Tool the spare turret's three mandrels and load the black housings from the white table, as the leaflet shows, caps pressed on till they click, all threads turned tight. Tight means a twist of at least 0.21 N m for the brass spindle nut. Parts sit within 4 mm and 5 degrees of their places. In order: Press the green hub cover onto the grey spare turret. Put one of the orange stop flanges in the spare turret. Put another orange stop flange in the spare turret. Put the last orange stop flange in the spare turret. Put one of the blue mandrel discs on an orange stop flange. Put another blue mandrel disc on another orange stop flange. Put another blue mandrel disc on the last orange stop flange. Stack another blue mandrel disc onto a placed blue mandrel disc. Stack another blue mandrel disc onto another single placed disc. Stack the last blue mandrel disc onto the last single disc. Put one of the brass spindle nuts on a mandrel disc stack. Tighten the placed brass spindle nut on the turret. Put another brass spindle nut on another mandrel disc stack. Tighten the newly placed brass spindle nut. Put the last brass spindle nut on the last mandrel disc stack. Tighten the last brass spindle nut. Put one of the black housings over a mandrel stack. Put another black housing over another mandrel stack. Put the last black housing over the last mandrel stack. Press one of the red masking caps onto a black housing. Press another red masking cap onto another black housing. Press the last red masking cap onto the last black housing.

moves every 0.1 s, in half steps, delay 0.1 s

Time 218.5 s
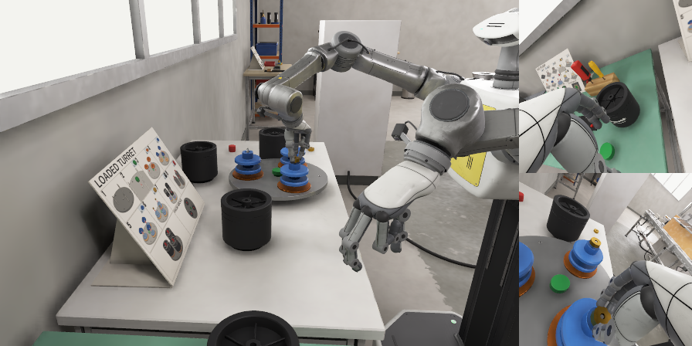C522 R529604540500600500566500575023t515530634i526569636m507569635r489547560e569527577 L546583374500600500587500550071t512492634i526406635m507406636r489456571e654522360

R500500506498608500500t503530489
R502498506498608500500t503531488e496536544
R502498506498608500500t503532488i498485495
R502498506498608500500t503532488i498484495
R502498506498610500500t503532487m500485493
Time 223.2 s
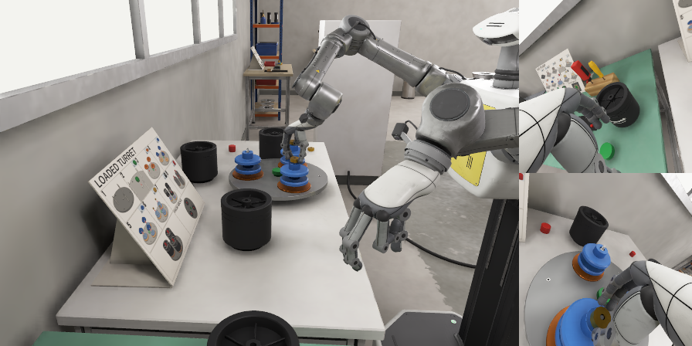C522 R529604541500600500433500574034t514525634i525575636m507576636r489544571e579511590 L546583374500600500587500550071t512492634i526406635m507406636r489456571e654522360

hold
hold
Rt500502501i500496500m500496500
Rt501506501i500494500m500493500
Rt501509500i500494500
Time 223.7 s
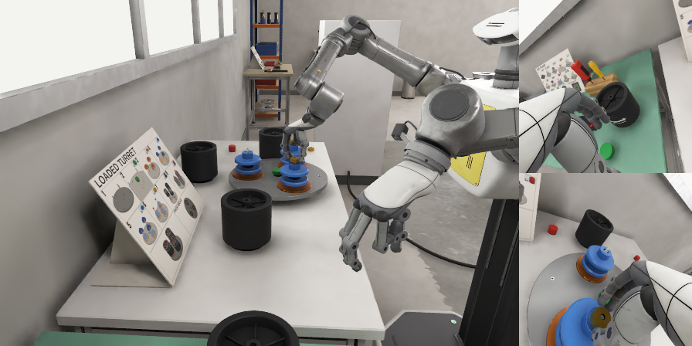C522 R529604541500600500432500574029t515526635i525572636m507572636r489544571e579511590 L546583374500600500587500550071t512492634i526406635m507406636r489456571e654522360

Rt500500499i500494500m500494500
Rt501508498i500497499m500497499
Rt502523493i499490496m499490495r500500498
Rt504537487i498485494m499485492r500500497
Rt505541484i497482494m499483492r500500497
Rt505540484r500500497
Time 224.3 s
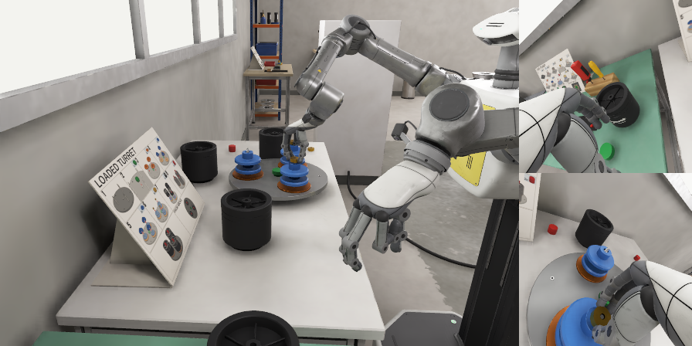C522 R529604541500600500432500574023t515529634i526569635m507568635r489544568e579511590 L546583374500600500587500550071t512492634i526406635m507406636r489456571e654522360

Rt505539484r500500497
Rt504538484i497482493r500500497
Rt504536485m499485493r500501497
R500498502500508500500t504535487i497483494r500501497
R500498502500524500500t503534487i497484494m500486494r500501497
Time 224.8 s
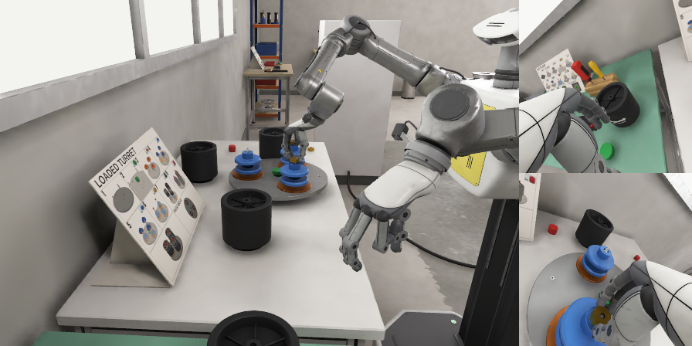C522 R529604541500600500434500575022t515530634i526569635m506567635r489545563e579511590 L546583374500600500587500550071t512492634i526406635m507406636r489456571e654522359

R500498502500536500500t503533487m500487494
R498498502500540502500t503532488m500488495r500501498
R498500502500542502500t503532488i497485495
R500500504500542500500t503532488i497486495r500501499
R502498504500534500500t503532488
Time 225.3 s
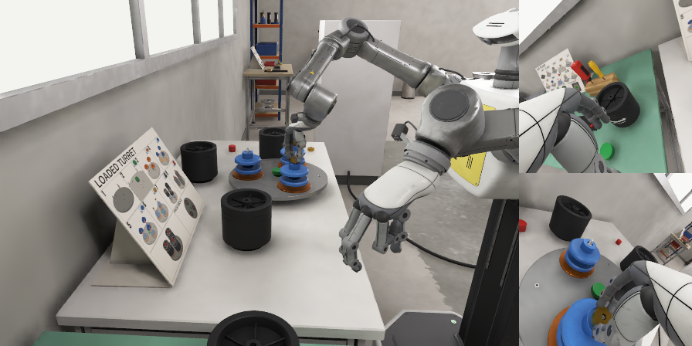C522 R529604540500600500462500593022t515530634i526567635m506569635r489546560e575513584 L546583374500600500587500550071t512492634i526406635m507406636r489456571e654522359

R504498504500518500500t503531489m500486494
Rt503532488
R504498504500502500500t503532488
Rt503532488
R502498504500508500500t503532488
R502498504500522500500t503532488
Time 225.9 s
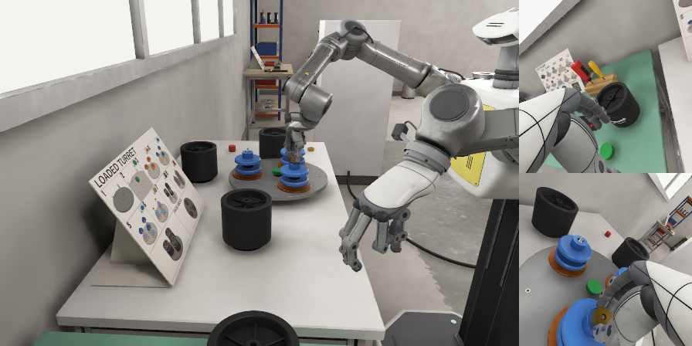C522 R529604540500600500471500596023t515529634i526567635m507569635r489546560e575514582 L546583374500600500587500550071t512492634i526406635m507406636r489456571e654522360

R504498504500532500500t503532488
R504498504500536500500t503532488
R502498504500532500500t503532488
Rt503532488
R504498504t503532488m499485494
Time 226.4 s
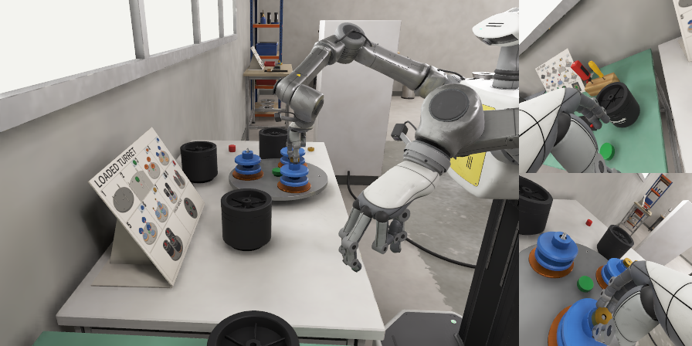C522 R529604540500600500495500600023t515529634i526567635m507569635r489546560e573517579 L546583374500600500587500550071t512492634i526406635m507406636r489456571e654522360

Rt503532488
Rt503532488
R504498504500510500500t503532488
R504498504500522500500t503532488
R504500504500534500500t503532488
R504498504500538500500t503532488
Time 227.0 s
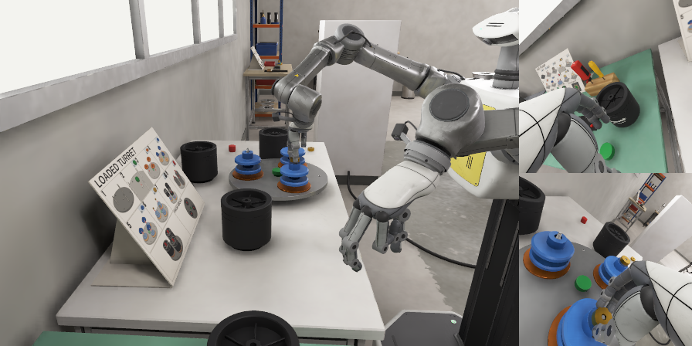C522 R529604541500600500504500600023t515529634i526567635m507569635r489546560e572519578 L546583374500600500587500550071t512492634i526406635m507406636r489456571e654522360

R504498502500532500500t503532488
Rt503532488
Rt503532488i497488496m499484493
Rt503532488
Rt503532488
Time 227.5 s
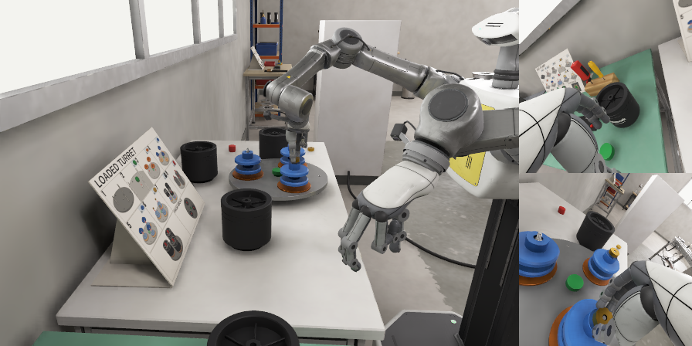C522 R528604541500600500521500598022t515530634i526566635m507570635r489546560e571520577 L546583374500600500587500550071t512492634i526406635m507406636r489456571e655521360

R506498502498508500500t503532488
R508498502498522500500t503532488e496506492
R508500502500532500500t503532488
R508498500500536500500t503532488
R508498500500530500500t503532488
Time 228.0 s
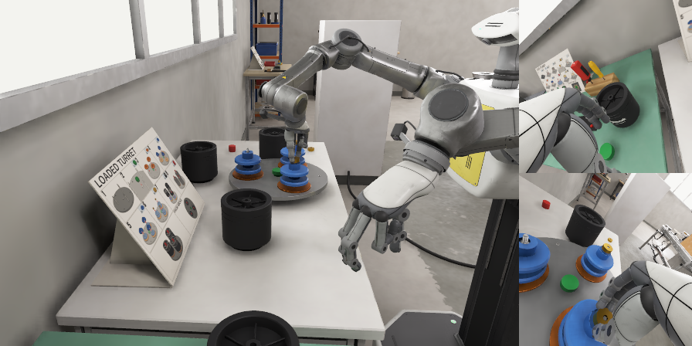C522 R528604541500600500539500592022t515530634i526565634m508571636r489546560e570522576 L546583374500600500587500550071t512492634i526406635m507406636r489456571e655521360

Rt502531488m498482492
R510498498498506500500t502532488i498491497
Rt502532488
Rt502532488
Rt501518495i499495498m499490496
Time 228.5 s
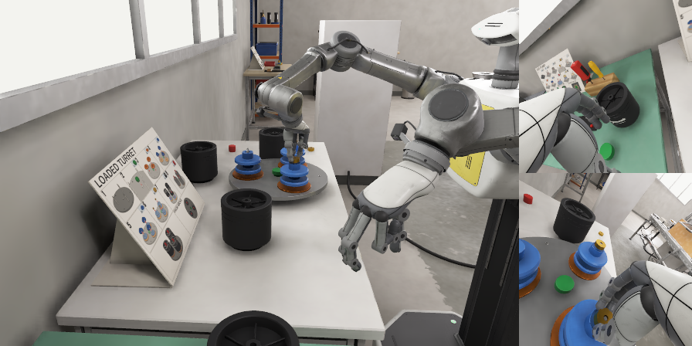C522 R528604541499600500545501589022t515530634i526565634m507571636r489546560e570523576 L546583374500600500587500550071t512492634i526406635m507406636r489456571e655521360

Rt500502500i500499500m500499500
Rt500499500i500501500m500501500
Ri499501500
R506500500t500500499i499500499
Rm500501500
Rt500497500i499502500m500505500
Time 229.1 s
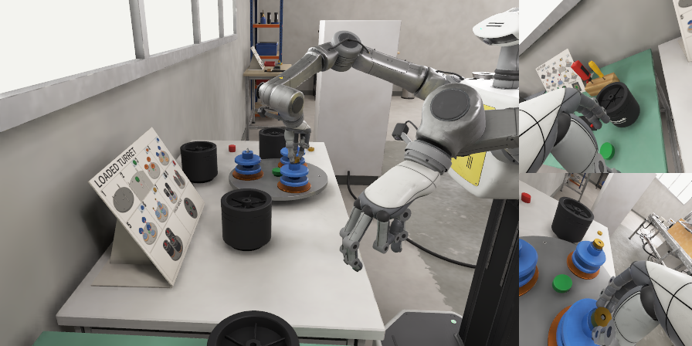C522 R529604541500600500546501589027t515527634i526568635m507572636r489546560e570523576 L546583374500600500587500550071t512492634i526406635m507406636r489456571e654522360

Ri499506500m500504500r500498505
Rt500498500i499507500m500502499r500497507
Rt500501500r500497507
R502498502500490500500i500502501m500499500r500499506
R502498502500468500500i500500501
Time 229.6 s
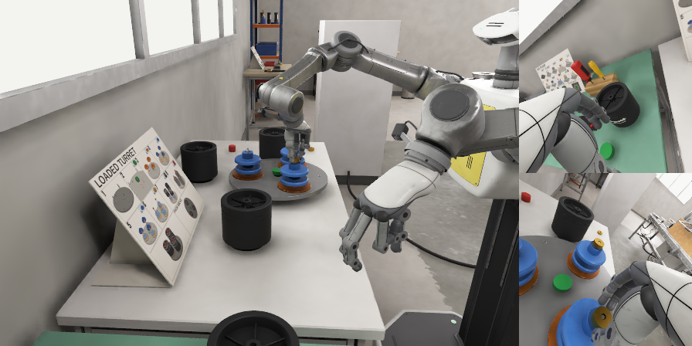C522 R529604541500600499544500590034t514526634i525576635m507576635r489543569e570523576 L546583374500600500587500550071t512492634i526406635m507406636r489456571e654522360

R504498502500442500500
R504498502500420500500
R504496502500406502500r500500501
R504496502500402502500
R502496502500402502500e528464545
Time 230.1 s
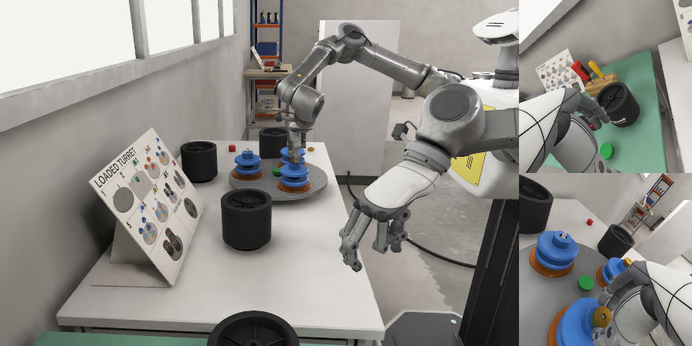C522 R529604541500600499474501597033t514526634i525575636m507575635r489543571e574515582 L546583374500600500587500550071t512492634i526406635m507406636r489456571e654522360

R502498504500402500500
R502498502500410500500
R502498502500424502500
R502498502498448502500
R504498502498474502500
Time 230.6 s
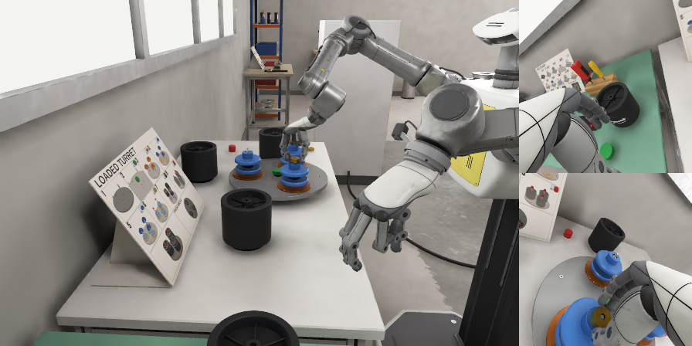C522 R529604541500600500416500555033t514526634i525575636m507575635r489543571e581511596 L546583374500600500587500550071t512492634i526406635m507406636r489456571e654522360

hold
R502498502
hold
Rt501503500i500496500m500497500
Rt501507500i500494500m500495500
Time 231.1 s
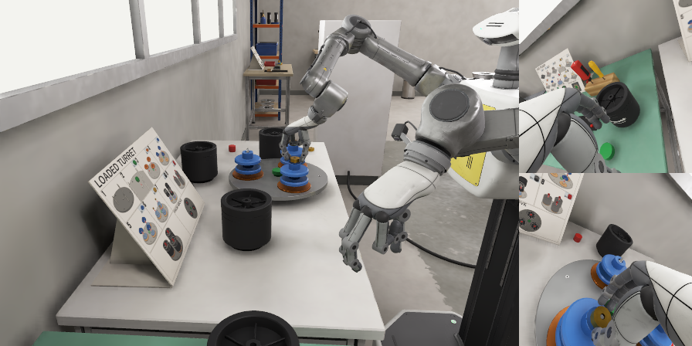C522 R529604541499600500415500552032t515526634i525574636m507574635r489543571e582510597 L546583374500600500587500550071t512492634i526406635m507406636r489456571e654522360

Ri500494500m500495500
Rt500499500i500494500m500495500
Ri500499500m500495500
Rt501509498i500495499m500497499
Rt503525493i499489496m499492496r500501498
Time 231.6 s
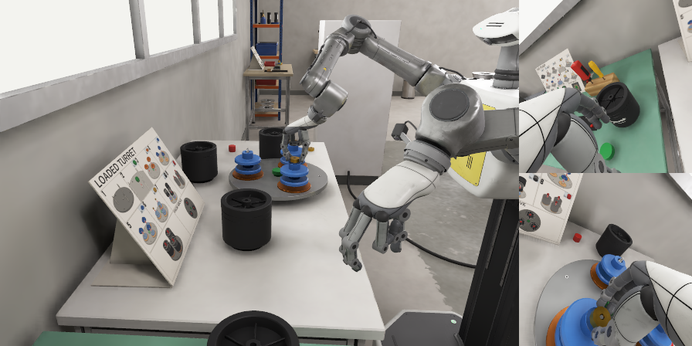C522 R529604541500600500415500552026t515527635i526570636m507568636r489543571e582510597 L546583374500600500587500550071t512492634i526406635m507406636r489456571e654522360

Rt504532489i498486495m499489494r500500497
Rt503530490r500500497
Rt503529490i497486495m500488495r500500497
Rt503531489i497484495r500500497
Rt504535487i497483494m499486494r500500497
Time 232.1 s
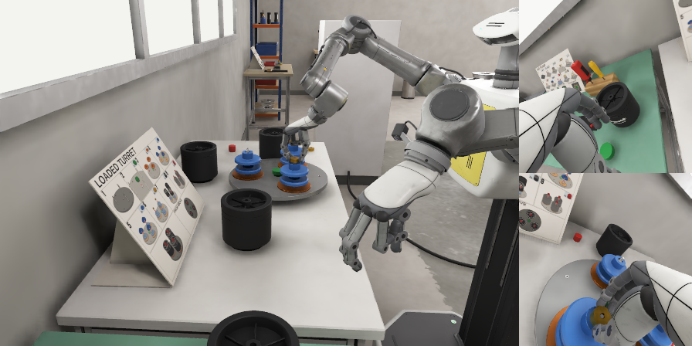C522 R529604541500600500415500552023t515530634i526569636m507568635r489544567e582511597 L546583374500600500587500550071t512492634i526406635m507406636r489456571e654522360

R502498502500508500500t504535487r500501497
R502498502500524500500t504535487r500501497
R502498502500536500500t504537485i497481493m500485493r500501497
R502498502500540500500t504536486i497482494r500501497e484502461
R502498502500540500500t504535487m499486494
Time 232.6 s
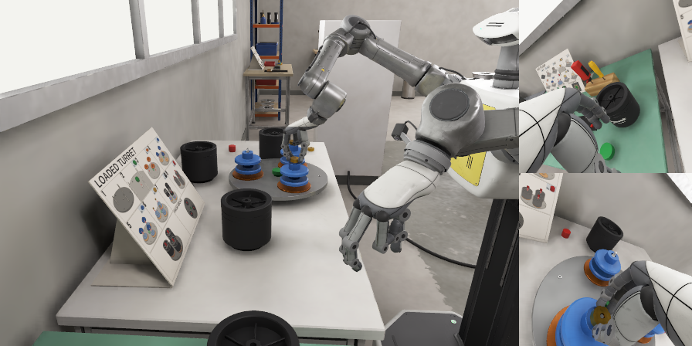C522 R529604541500600500427500569022t515530634i526569636m507568635r489545562e580511593 L546583374500600500587500550071t512492634i526406635m507406636r489456571e654522360

R500498500500540500500t504534487i497483494r500501499
R498498500500534500500t503532487m499489495r500501499
R496500500500520500500t503531488i497483494m500492496
Rt503530489i496484495
Rt503530489m500493497
